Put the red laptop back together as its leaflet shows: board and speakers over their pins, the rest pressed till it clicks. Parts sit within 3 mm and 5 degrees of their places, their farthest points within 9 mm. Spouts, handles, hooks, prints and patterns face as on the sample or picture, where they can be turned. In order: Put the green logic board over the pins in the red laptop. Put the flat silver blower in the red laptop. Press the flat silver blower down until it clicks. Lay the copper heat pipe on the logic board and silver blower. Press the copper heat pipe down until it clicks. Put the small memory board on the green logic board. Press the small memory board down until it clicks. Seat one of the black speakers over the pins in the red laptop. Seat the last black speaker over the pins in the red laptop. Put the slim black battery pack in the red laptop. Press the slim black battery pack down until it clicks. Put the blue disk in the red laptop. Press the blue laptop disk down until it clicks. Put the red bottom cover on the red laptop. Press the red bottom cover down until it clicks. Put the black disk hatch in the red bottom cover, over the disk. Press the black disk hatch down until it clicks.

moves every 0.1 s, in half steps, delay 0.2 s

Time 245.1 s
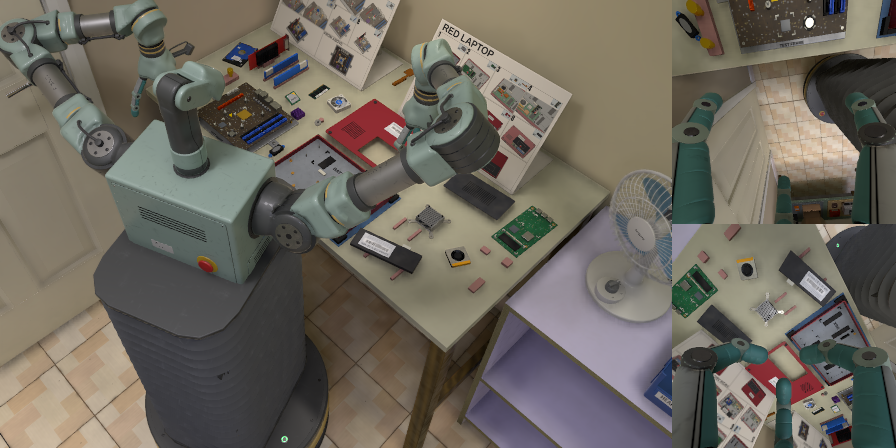C552 R551767513500600500408500540038t500473633i524513632m476513632e555692444 L396787573500600500592500460142t500582647i571459647m429459647e328737560

hold
hold
R502496496
R507494493502502499500
R515492487502506499500
R522492482504510499500
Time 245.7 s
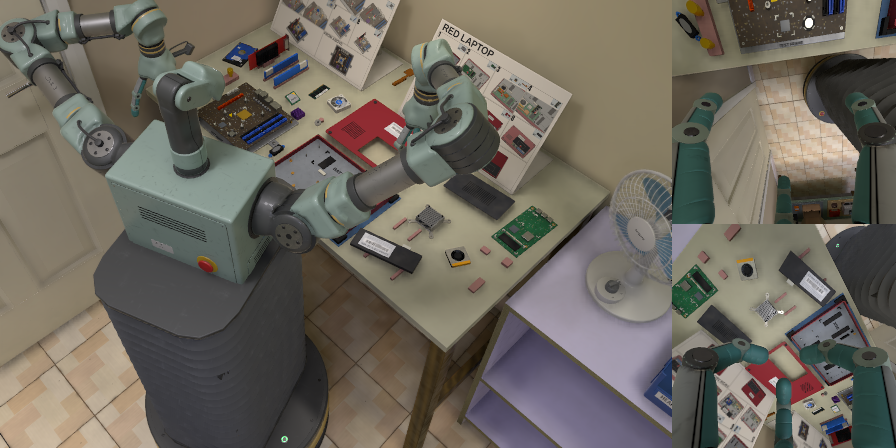C552 R551767513500600500408500540038t500473633i524513632m476513632e555692444 L396787573500600500592500460142t500582647i571459647m429459647e328737560

R530490477504512499500
R537490472506514498500
R543488468506516498500
R549490461507518500500e501512453
R551490455507520500500
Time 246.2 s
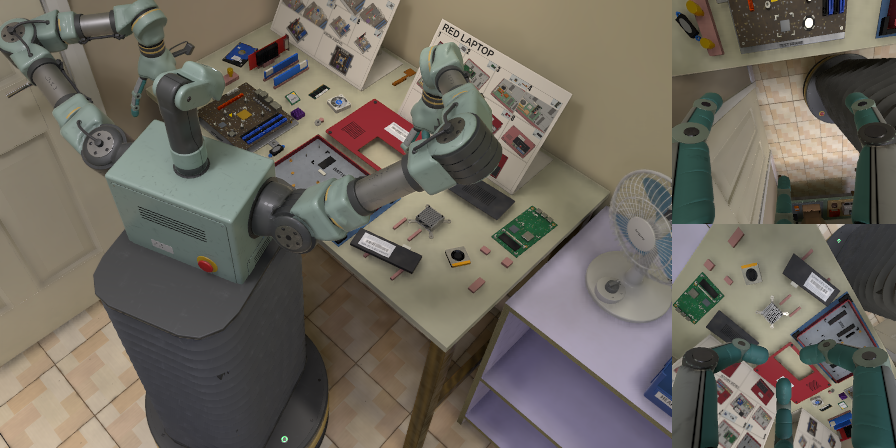C552 R555766510500600502411499546038t500473633i524513632m476513632e555694439 L396787573500600500592500460142t500582647i571459647m429459647e328737560

R555492450508522502500
R554496445508524502500
R557502441509524503500
R557508439511524505500
R556514437510524508500
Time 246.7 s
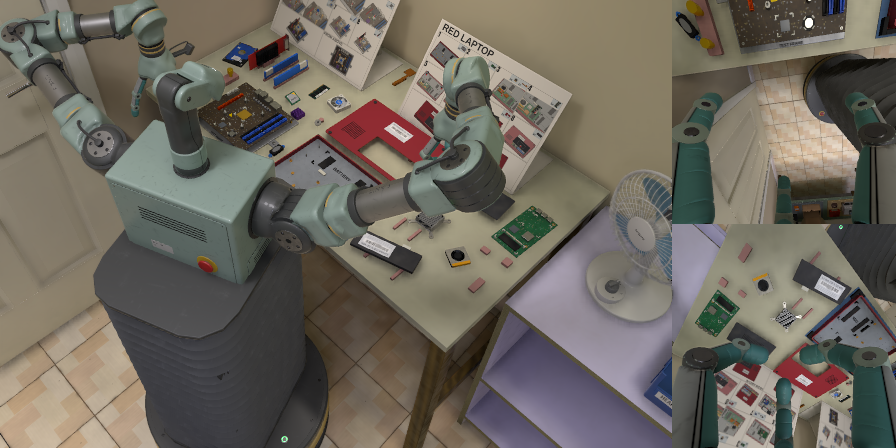C552 R566764501500600508419496558038t500473633i524513632m476513632e556698427 L396787573500600500592500460142t500582647i571459647m429459647e328737560

R553522436508524509500
R552530437508524509500e512560443
R547538441508524512500e514568446
R541548447509522513500e516578450
R534556454507520514500e518580459
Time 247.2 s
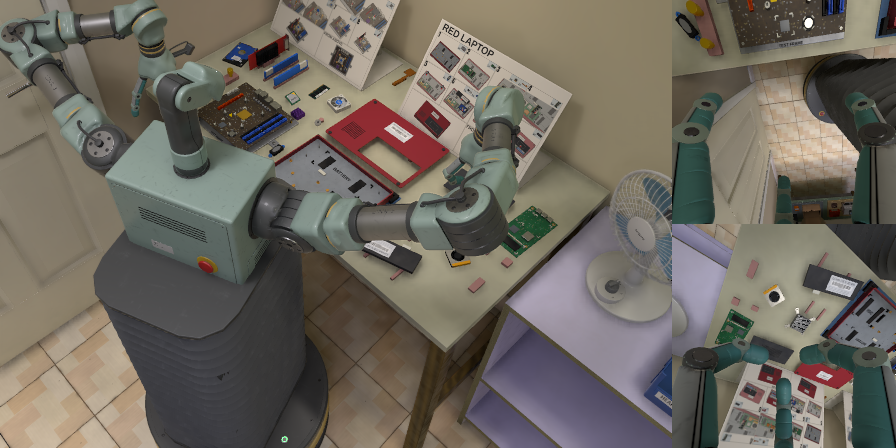C552 R578768489497599516431487571038t500473633i524513632m476513632e557708413 L396787573500600500592500460142t500582647i571459647m429459647e328737560

R527562462506516515500e520584466
R521566471507514517500e523586477
R516570481505510518500e524588486 L497498499
R510574493504508517500e525586497
R506574505501504516500e527588508
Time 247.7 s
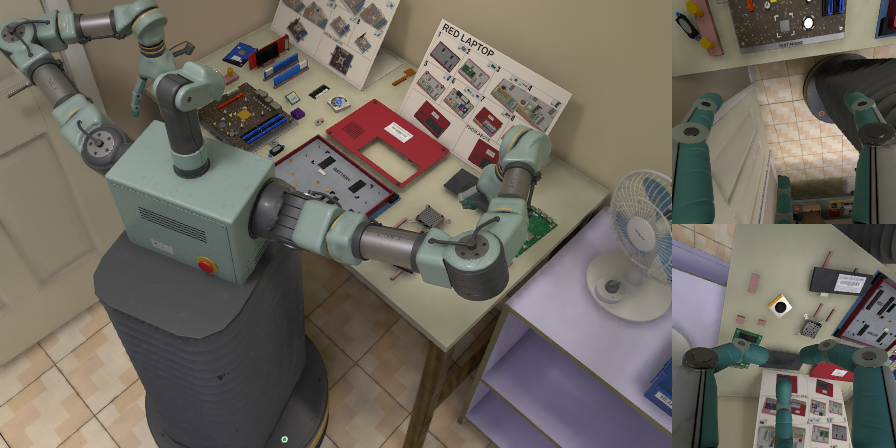C552 R585780480489597523443475578038t500473633i524513632m476513632e561725403 L397787573500600500592500460142t500582647i571459647m429459647e328737560

R500572517500502514500e530580523
R497566527500498514500e532576532
R492562535499496513500e532570539
R491556540497494509500e532562546
R490548546495492506500e532550553
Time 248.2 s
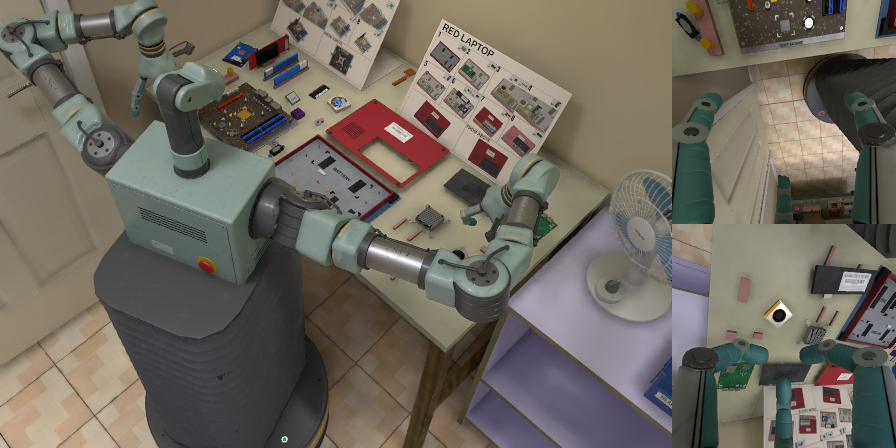C552 R587795481478594525449467580038t500473633i524513632m476513632e566742404 L396787573500600500592500460142t500582647i571459647m429459647e328737560

R491540550493490505500e532540560
R490532553491488501500
R492526552492488498500
R498516550491488494500e523516565
R503508547490490492500e520502564 Le503496501
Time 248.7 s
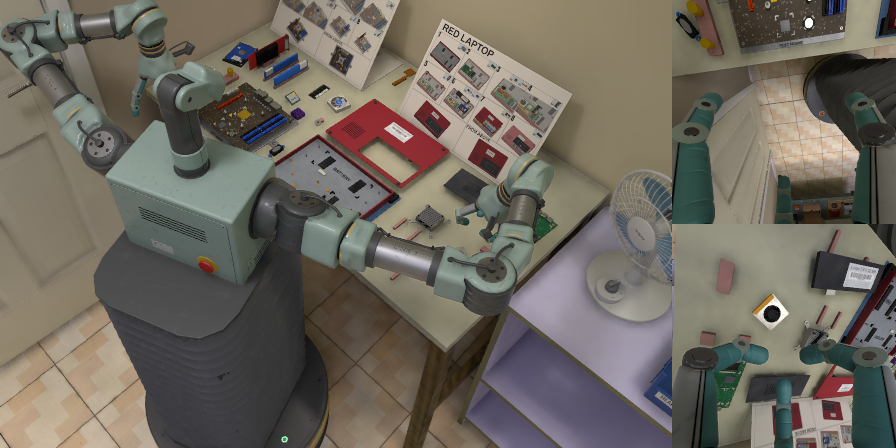C552 R585806491472594520447467578038t500473633i524513632m476513632e572752415 L396787573500600500592500460142t500582647i571459647m429459647e328737560

R508500543489490488500e518490565 Le503496501
R512494538488492486500e514484563
R517488535487492485500e513474561 Le503500501
R520480532487494482500e511470558
R523478526487494482500e508466553
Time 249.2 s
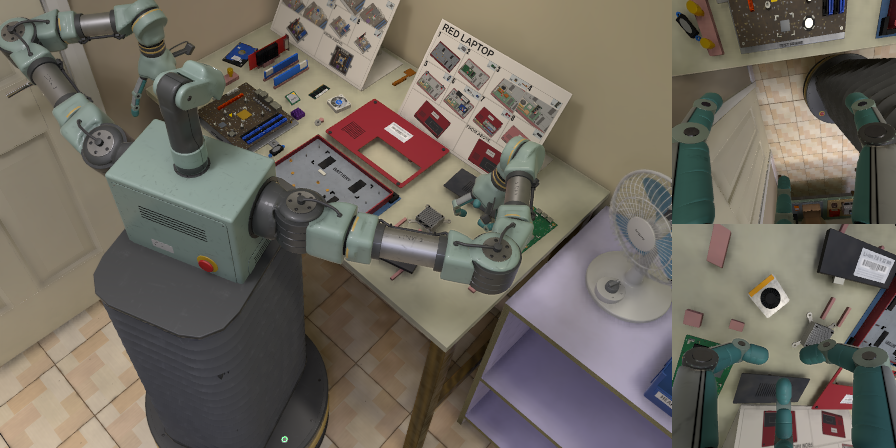C552 R586809500475596512439475576038t500473633i524513632m476513632e576753427 L396787573500600500592500460142t500582647i571459647m429459647e328737560

R524472520489496481500e506466547
R525470515489498481500e503464539
R527468511490500482500e501466533
R529470507490500482500e500464532
R531470503492500481500e499466527
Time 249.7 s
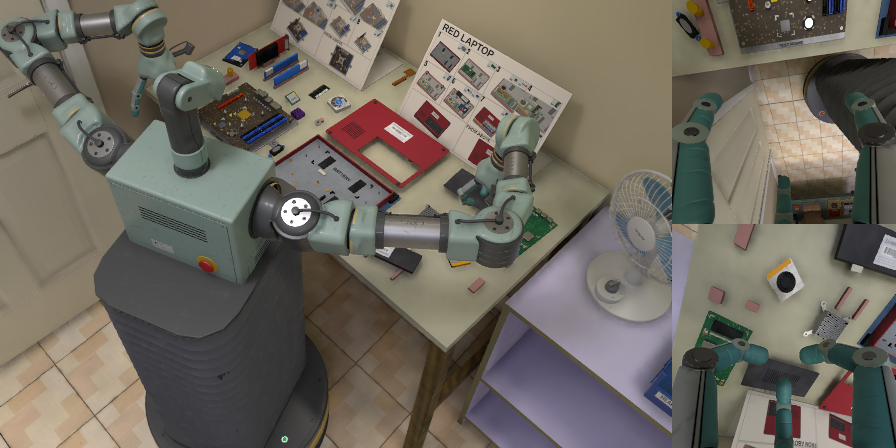C552 R591805506487599502434490575038t500473633i524513632m476513632e577747437 L396787573500600500592500460142t500582647i571459647m429459647e328737560

R529472499493502483500e498466521
R527472496494504485500
R525474495494504487500
R520478494495502489500
R515482494496502491500
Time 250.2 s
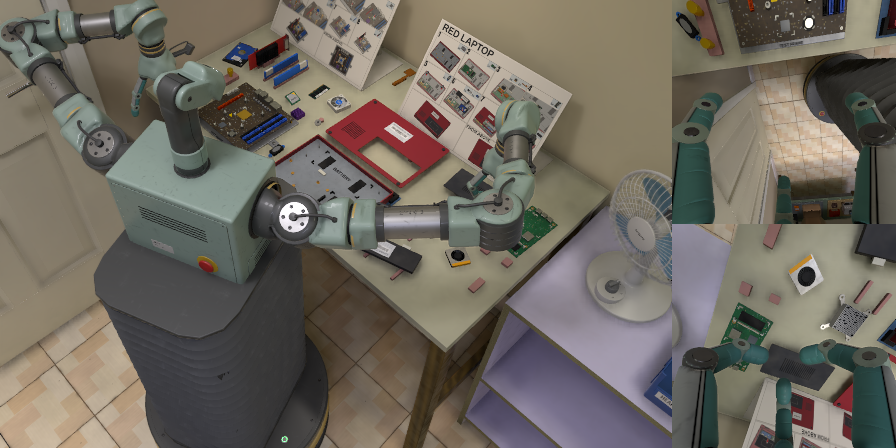C552 R598799506499600496435502576038t500473633i524513632m476513632e577740441 L396787573500600500592500460142t500582647i571459647m429459647e328737560

R509488496
R505490497499502496500
hold
R499496498
hold
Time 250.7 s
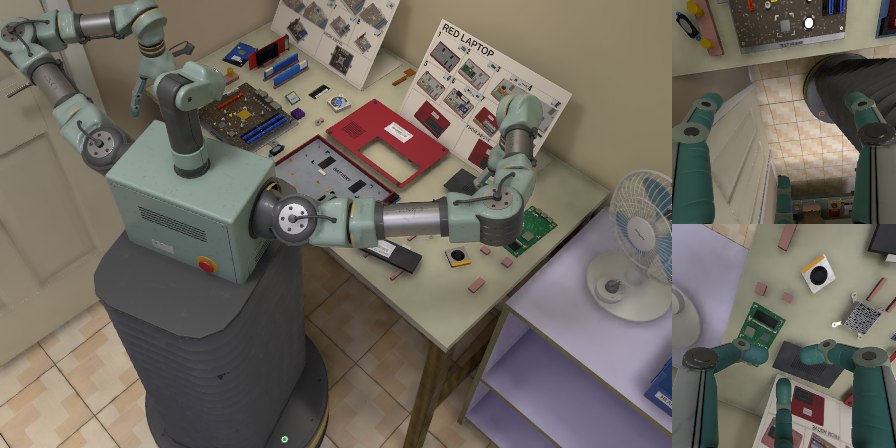C552 R602796506505600494436508576038t500473633i524513632m476513632e577738442 L396787573500600500592500460142t500582647i571459647m429459647e328737560

R499498498
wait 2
R495498503
R491504508
R484520523
R483540536
R511560529
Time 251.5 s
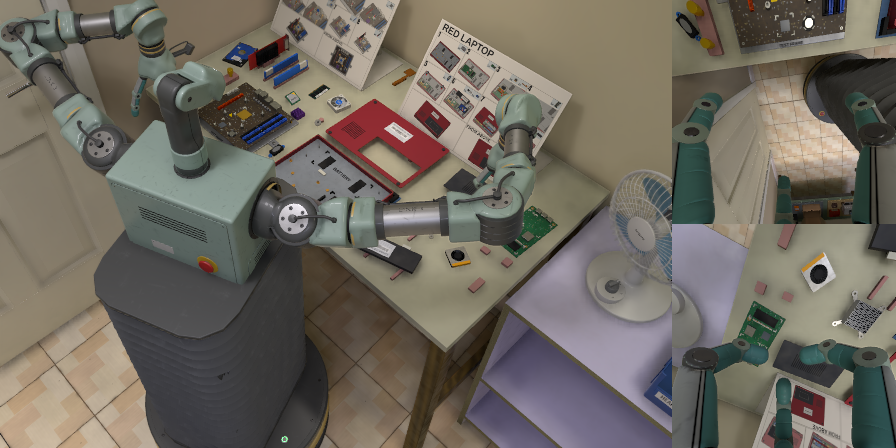C552 R601797506505600494436508577038t500473633i524513632m476513632e577738442 L396787573500600500592500460142t500582647i571459647m429459647e328737560

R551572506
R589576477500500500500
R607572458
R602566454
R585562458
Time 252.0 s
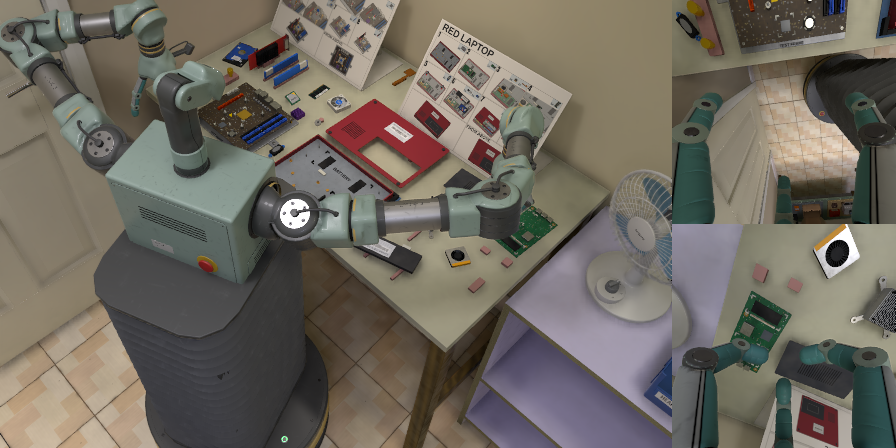C552 R609810509505600493436509577038t500473633i524513632m476513632e578742448 L396787573500600500592500460142t500582647i571459647m429459647e328737560

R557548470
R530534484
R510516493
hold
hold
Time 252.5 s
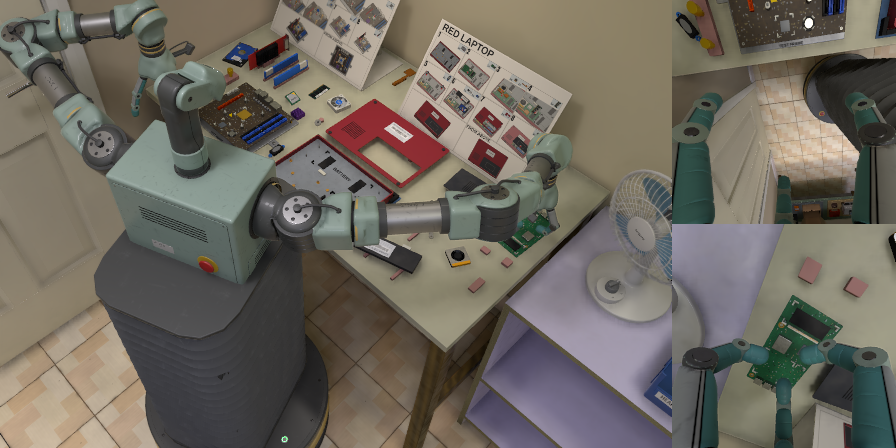C552 R624822502505600493436508577038t500473633i524513632m476513632e578748451 L397787573500600500592500460142t500582647i571459647m429459647e328737560

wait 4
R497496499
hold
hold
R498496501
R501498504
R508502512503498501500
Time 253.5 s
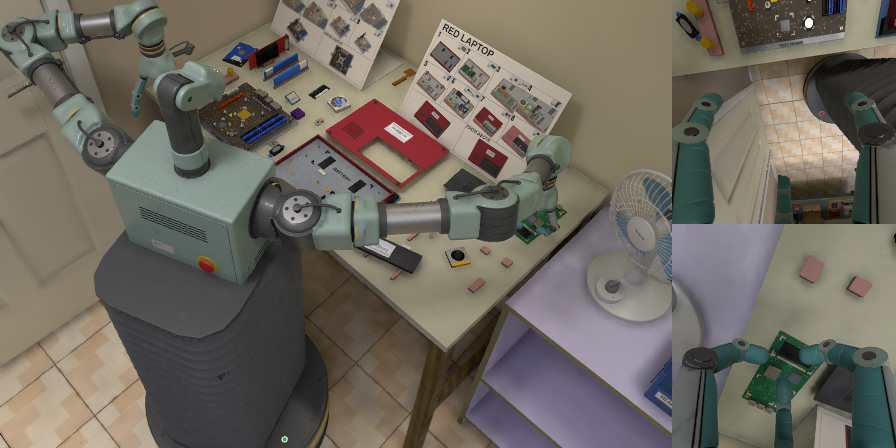C552 R624822502505600493436509577038t500473633i524513632m476513632e578748451 L396787573500600500592500460142t500582647i571459647m429459647e328737560

R516506520506498498500
R526512531509498499500
R531518537510498498500
R531526537512498499500
R528534534513498498500
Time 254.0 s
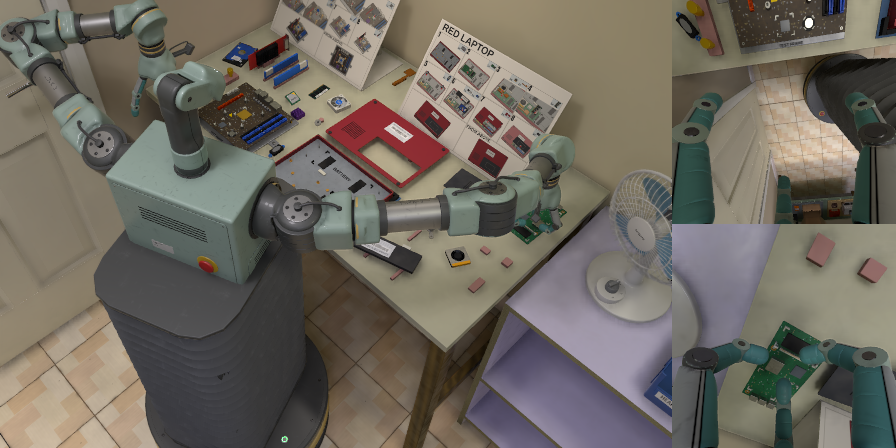C552 R627824506506600496436506576038t500473633i524513632m476513632e578749455 L396787573500600500592500460142t500582647i571459647m429459647e328737560

R522538524512498499500
R512536514510498498500
R505528504
R500516500
hold
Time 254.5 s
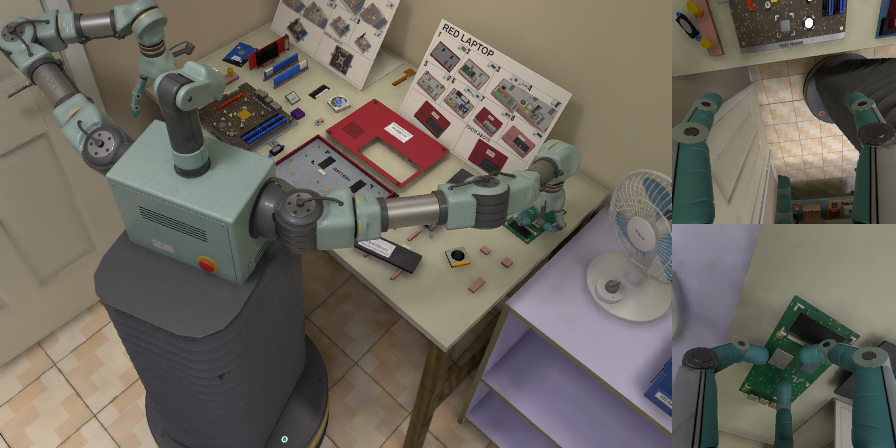C552 R632832512506600504434501576038t500473633i524513632m476513632e577755464 L396787573500600500592500460142t500582647i571459647m429459647e328737560

hold
hold
Ri500501501
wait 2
Rt500508500i494497501m507496500
Rt500512500i490495501m510495500
Rt500511500i490494501m510494500
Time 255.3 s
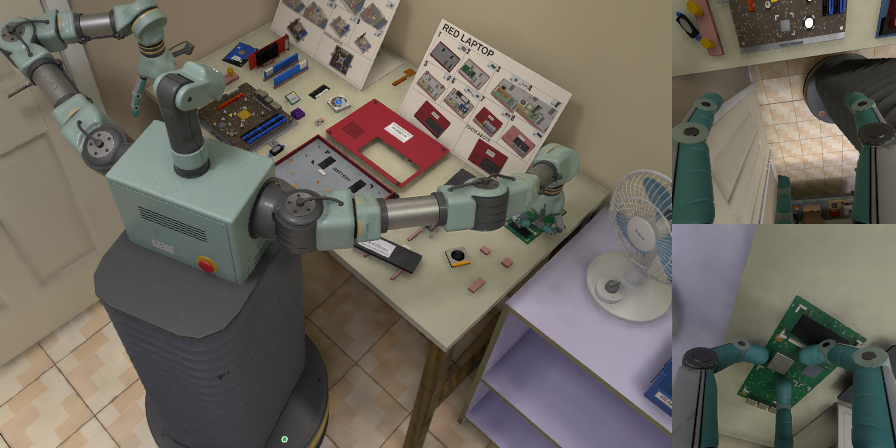C552 R632833512506600505434500575038t500473633i523513632m476513632e577756464 L396787573500600500592500460142t500582647i571459647m429459647e328737560

Rt500499499i499499499m502499499
Rt500499497i499499496m503498496
hold
Rt500504499i495498498m505497498
hold
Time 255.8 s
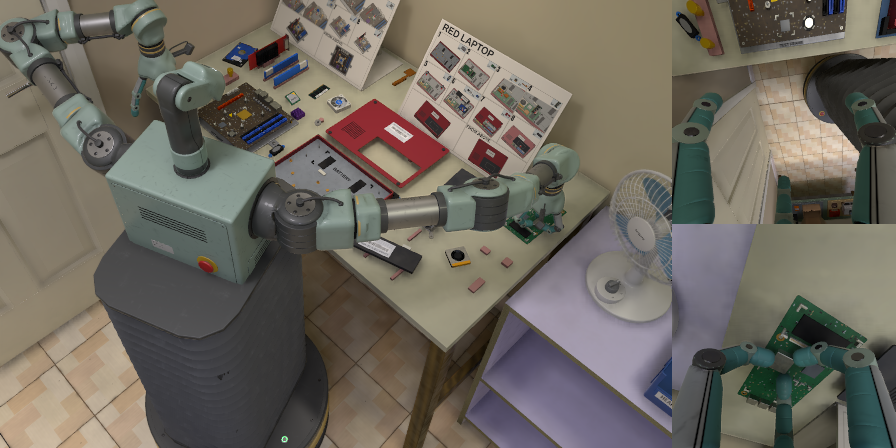C552 R632833512507600505434501575024t500480632i518510632m482510632e577757464 L396787573500600500592500460142t500582647i571459647m429459647e328737560

hold
hold
hold
hold
R499496498m504497498
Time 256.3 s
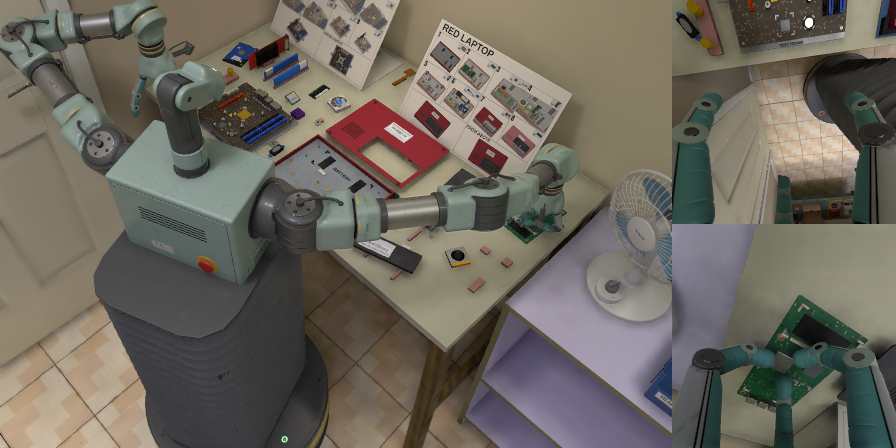C552 R632833513507600505434501575023t500481632i517510632m483510632e577756464 L396787573500600500592500460142t500582647i571459647m429459647e328737560

R499492498
R497482499
R496468498t500503498
R494450499i495497497m505496497
R490438500t500504498m506496496
R476438504t500505497i494496496m507495495
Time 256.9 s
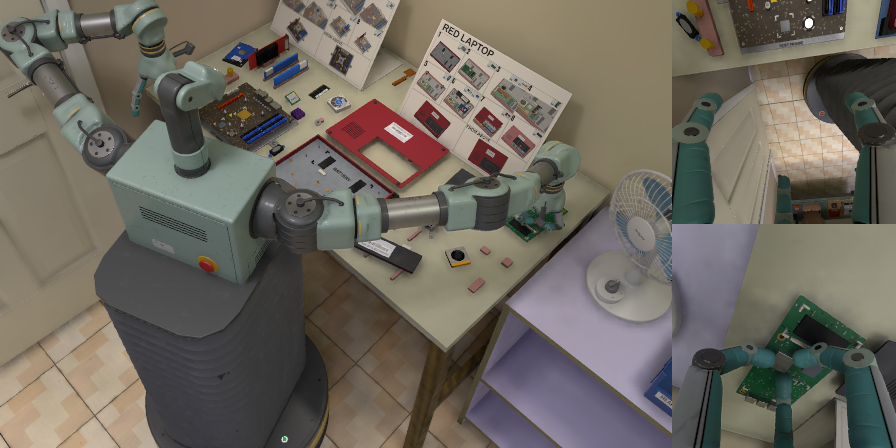C552 R632831513507600505434501575023t500481632i517510632m483510633e577755463 L397787573500600500592500460142t500582647i571459647m429459647e328737560

R460446508i493496496m508495495
R444462514i493496495m508495494
R437478514t500506497i492495495m509494494
R440490515t500507496i491495494m510494493
R449494511m510493493
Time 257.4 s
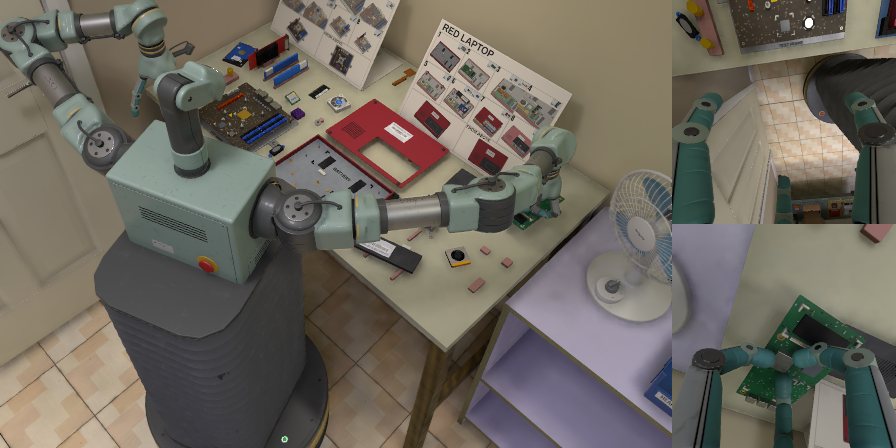C552 R626820514507600505434501575023t500481632i517509632m483509633e578749458 L396787573500600500592500460142t500582647i571459647m429459647e328737560

R467496508t500508495i489494493m511493492
R479496505501500502500
Rt500509495i488493492m512492491
Rt500510494m513492490
Ri487492491m514491490
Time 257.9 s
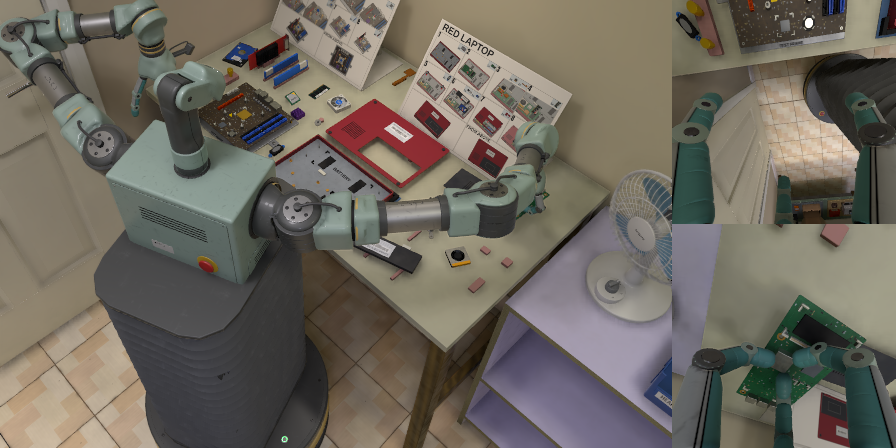C552 R618820517507600505434500576023t500481633i517509632m483509633e578748454 L396787573500600500592500460142t500582647i571459647m429459647e328737560

Rt500511493m515491489
Ri486492490m515491488
Rt500512492i485491489m516490487
R497492499
R497486499t500513492i484490488m517489486
R480476502502498499500
R452468509502494499500t500514491i483490487m518489485
R418468515500486500500i483489486m519489484e498480480
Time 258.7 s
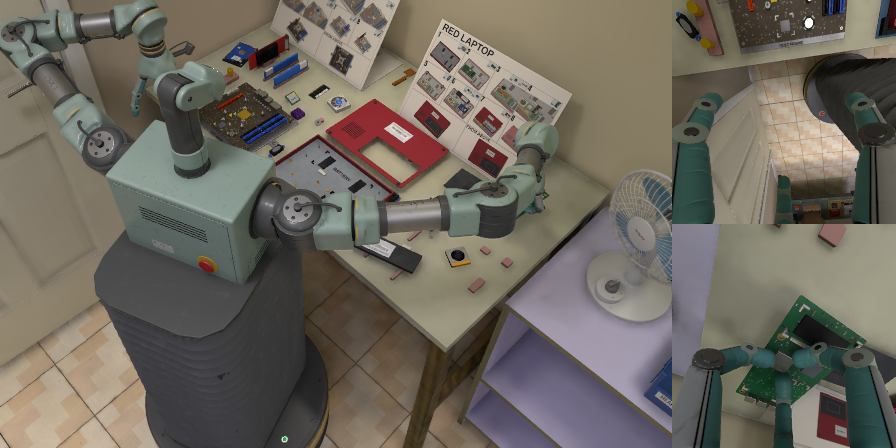C552 R618820517506600505435500576023t500481633i516509632m483509633e578748454 L397787573500600500592500460142t500582647i571459647m429459647e328737560

R391474522500472500500
R377486522500460500500
R371494524500454500500
R371500524500452500500
R372500526500450500500
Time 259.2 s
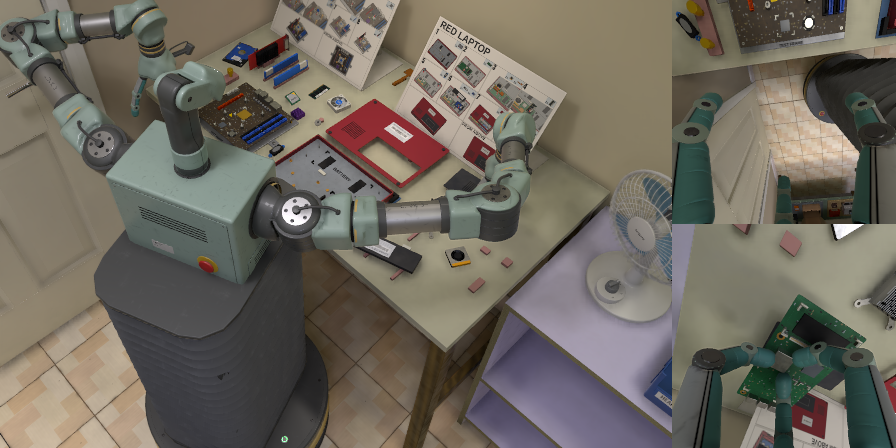C552 R602815520506600506425500567022t500481633i517509633m483509633e578745449 L396787573500600500592500460142t500582647i571459647m429459647e328737560

R372502526500450500500
R372502526500450500500e498488536
R372502526499450503500
R372502523499450503500
R373502524501450502500
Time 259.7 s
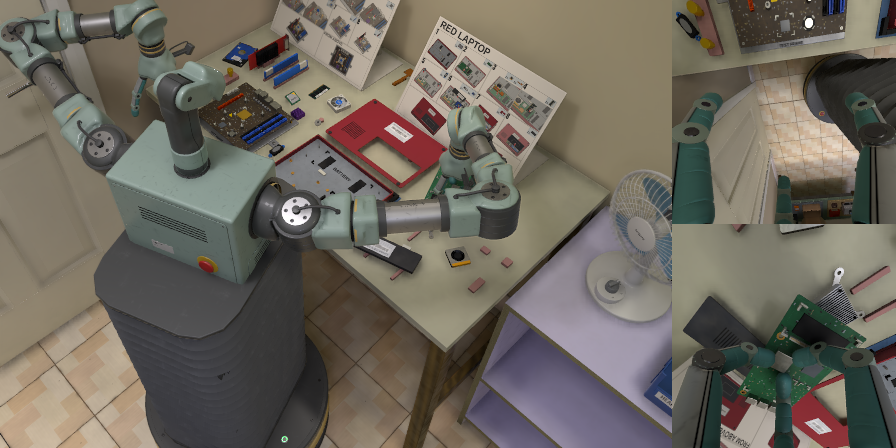C552 R576816526504600508407501536022t500481633i517509633m483509633e578744452 L396787573500600500592500460142t500582647i571459647m429459647e328737560

R372504523500450500500
R373504524500452500500
R373504524500452500500e483488585
R372504526501452502500e478488591
R372502526501450502500
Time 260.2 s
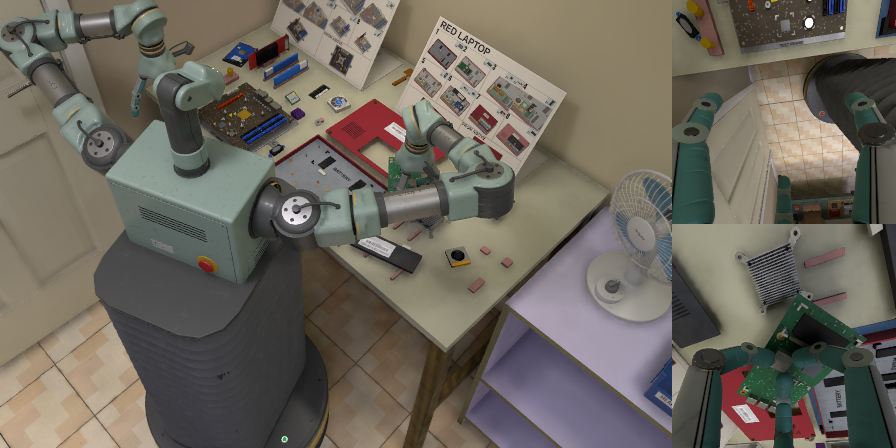C552 R549817531501600508400501501022t500481633i517509633m483509633e577742463 L396787573500600500592500460142t500582647i571459647m429459647e328737560

R373502524501450502500
R373502524500450500500
R373504524500450500500
R373506524500450500500
R373506524501452502500e435500610
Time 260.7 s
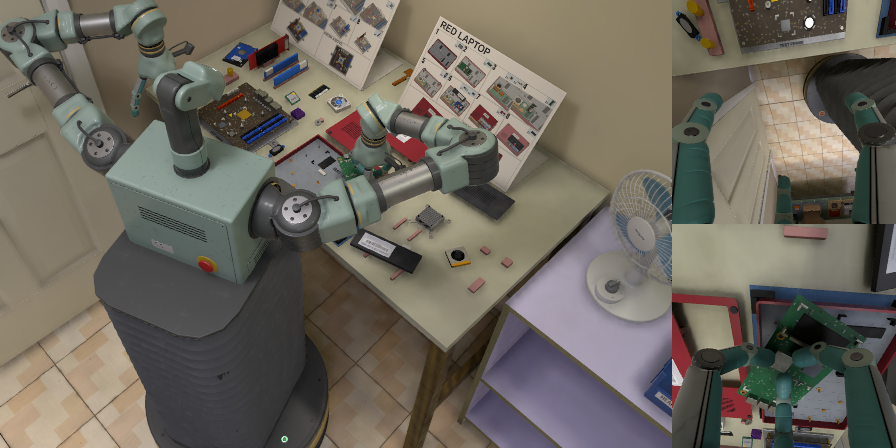C552 R523818537498600508406501466022t500481633i517509633m483509633e571740483 L396787573500600500592500460142t500582647i571459647m429459647e328737560

R372510523499452503500e427498609
R378514521499458503500t500515490i482490486m518488484e427506602
R390522520501466502500
R415522515501480502500
R448522509
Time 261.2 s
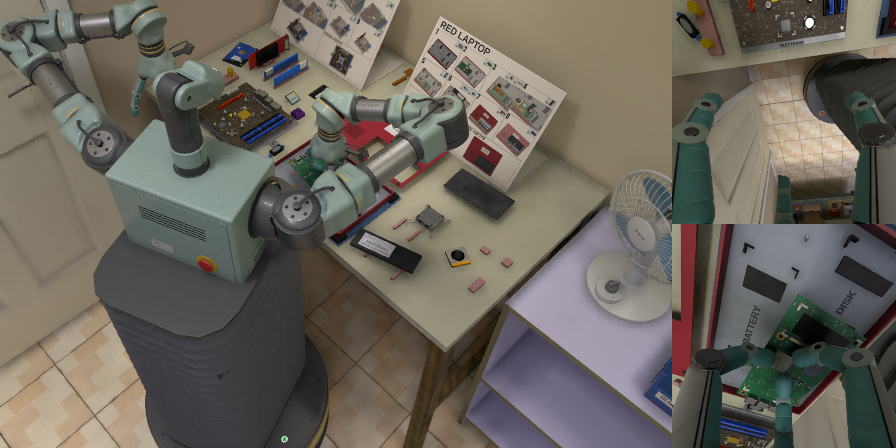C552 R497820542495600506423500436022t500481633i517509633m483509633e558740506 L396787573500600500592500460142t500582647i571459647m429459647e328737560

R477516502
R494508499
hold
hold
hold
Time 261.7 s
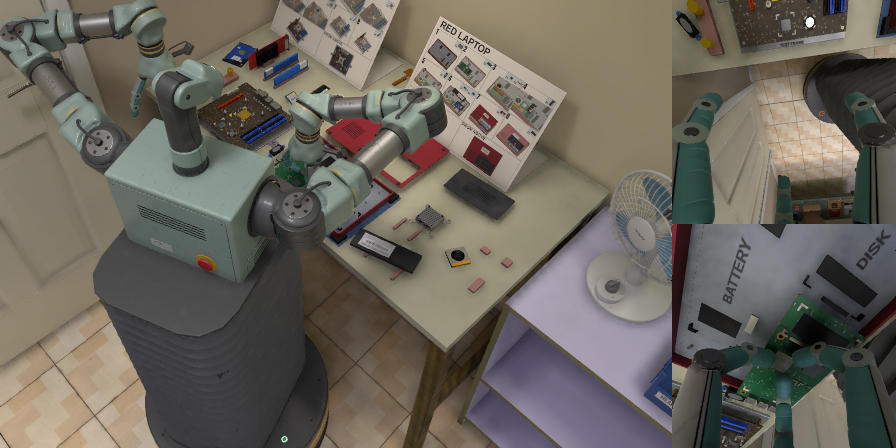C552 R485825545494600506429500430022t500481633i517509633m483509633e550744515 L396787573500600500592500460142t500582647i571459647m429459647e328736560

hold
hold
R503498498
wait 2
R502498496
hold
